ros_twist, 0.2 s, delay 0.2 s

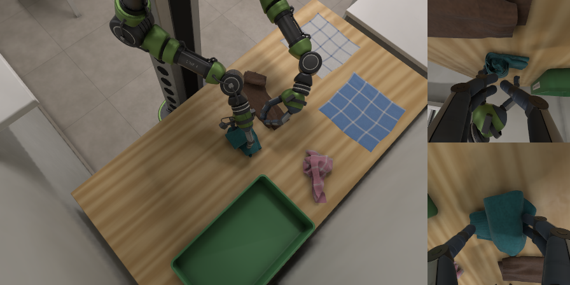R 361 -262 827, 17 -11 -98, -82 53 -20, 80, tips 0 -49 146, 12 48 147, -12 48 147. L 409 -176 871, -45 -65 -62, 82 -57 0, 3, tips 0 11 146, 12 -10 146, -12 -10 147. Base. Camera 441 -624 1750, -16 29 -94, 86 51 1

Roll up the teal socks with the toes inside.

right_twist: {linear: {x: 0.024, y: -0.019, z: 0.010}, angular: {x: 0.00, y: 0.00, z: 0.00}}
right_gripper: {position: 0.080}
right_thumb: {thumb_x: 0.000, thumb_y: 0.000, thumb_z: 0.000}
right_index: {index_x: 0.000, index_y: 0.000, index_z: 0.000}
right_middle: {middle_x: 0.000, middle_y: 0.000, middle_z: 0.000}
left_twist: {linear: {x: 0.000, y: 0.000, z: 0.000}, angular: {x: 0.00, y: 0.00, z: 0.00}}
left_gripper: {position: 0.004}
left_thumb: {thumb_x: 0.000, thumb_y: 0.000, thumb_z: 0.000}
left_index: {index_x: 0.000, index_y: 0.000, index_z: 0.000}
left_middle: {middle_x: 0.000, middle_y: 0.000, middle_z: 0.000}
cmd_vel: {linear: {x: 0.000, y: 0.000}, angular: {z: 0.00}}
